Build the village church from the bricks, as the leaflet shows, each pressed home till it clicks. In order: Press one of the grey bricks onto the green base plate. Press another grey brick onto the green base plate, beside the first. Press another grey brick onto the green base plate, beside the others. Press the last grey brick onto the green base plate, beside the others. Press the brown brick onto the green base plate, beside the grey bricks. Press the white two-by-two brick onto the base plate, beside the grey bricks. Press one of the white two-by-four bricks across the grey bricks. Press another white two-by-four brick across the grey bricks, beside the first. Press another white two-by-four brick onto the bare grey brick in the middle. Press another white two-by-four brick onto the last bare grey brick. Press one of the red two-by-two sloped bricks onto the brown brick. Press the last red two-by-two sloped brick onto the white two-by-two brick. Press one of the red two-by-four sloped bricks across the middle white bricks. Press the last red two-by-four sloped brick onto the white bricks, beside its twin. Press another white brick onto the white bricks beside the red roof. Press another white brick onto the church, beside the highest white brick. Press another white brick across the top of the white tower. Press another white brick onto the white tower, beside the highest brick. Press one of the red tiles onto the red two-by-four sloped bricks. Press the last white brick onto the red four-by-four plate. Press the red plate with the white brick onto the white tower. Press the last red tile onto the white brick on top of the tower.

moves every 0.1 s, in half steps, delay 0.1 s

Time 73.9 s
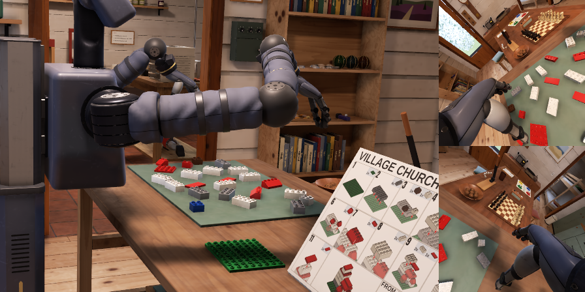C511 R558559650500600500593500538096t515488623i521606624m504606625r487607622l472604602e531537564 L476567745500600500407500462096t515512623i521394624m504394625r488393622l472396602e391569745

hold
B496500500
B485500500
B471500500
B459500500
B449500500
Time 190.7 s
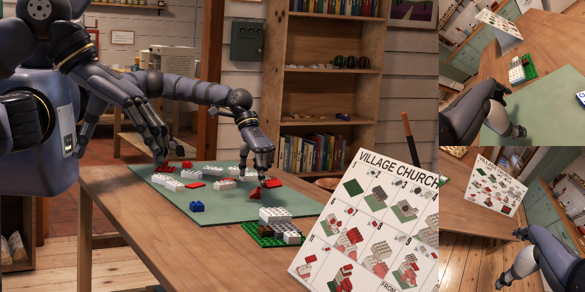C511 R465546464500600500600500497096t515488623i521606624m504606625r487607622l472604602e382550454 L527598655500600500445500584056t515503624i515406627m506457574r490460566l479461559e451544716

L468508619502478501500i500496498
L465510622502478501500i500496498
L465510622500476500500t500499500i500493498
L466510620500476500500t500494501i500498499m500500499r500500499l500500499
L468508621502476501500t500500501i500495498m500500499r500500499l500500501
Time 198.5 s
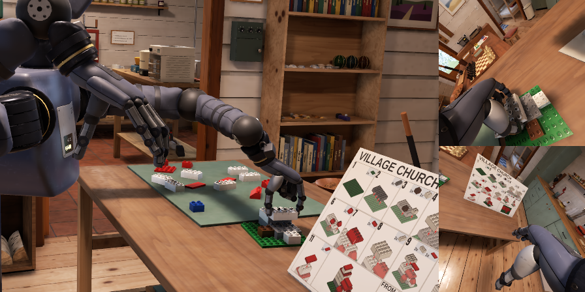C511 R465546464500600500600500497096t515488623i521606624m504606625r487607622l472604602e382550454 L545608604500600499404500471039t514492624i515419625m506455563r490457556l478458551e485553670

L498514503
L499510502
L502508501
L502506501
L500504500
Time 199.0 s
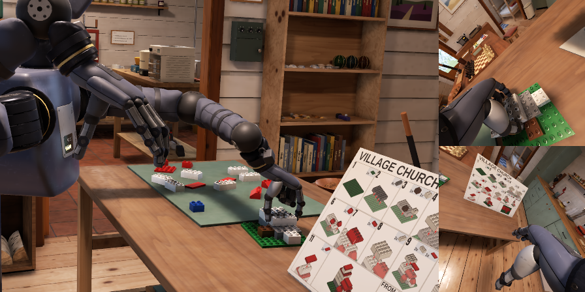C511 R465546464500600500600500497096t515488623i521606624m504606625r487607622l472604602e382550454 L545611605500600499404500471040t514492624i515419625m506455563r490457556l478458551e484556671

hold
hold
Lt503472496
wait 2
L500512500t504459491i505539488
L500522500500500503500t504455488i506544485
L499530502499500504500t505452486i507546483
L499536502
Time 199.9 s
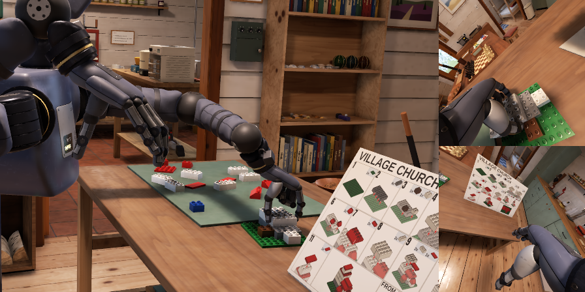C511 R464546464500600500600500497096t515488623i521606624m504606625r487607622l472604602e382550454 L545611605500600499404500471039t514491624i514420625m506455563r490457556l478458551e484556671

L500536503501500506500
L500528503
L500514503502498501500e501496498
L500502503502498497500
L500500503
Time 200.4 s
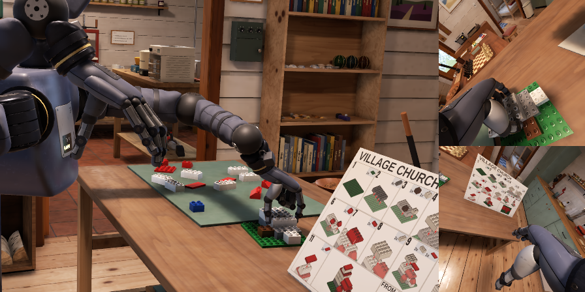C511 R464546464500600500600500497096t515488623i521606624m504606625r487607622l472604602e382550454 L545612605499600499404499471038t513490624i513418624m506455563r490457556l478458551e485556670

L500500503
L500500503500500500500
hold
Lt503464492i505537491
Lt501488499i502513499
